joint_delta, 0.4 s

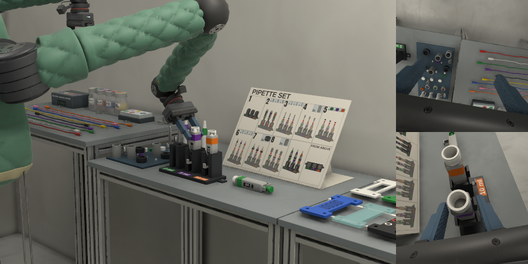R joints 108 15 -126 99 -90 101 -17, 755 -99 137, 5 -71 -70, -100 -7 -1, 46. L joints 123 64 -100 126 113 -97 62, 570 297 411, 0 0 -100, 0 100 0, 110. Torso joints 707. Camera -619 -1731 591, 64 74 -20, 76 -65 0

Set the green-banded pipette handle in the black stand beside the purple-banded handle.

R548523534504553542490500
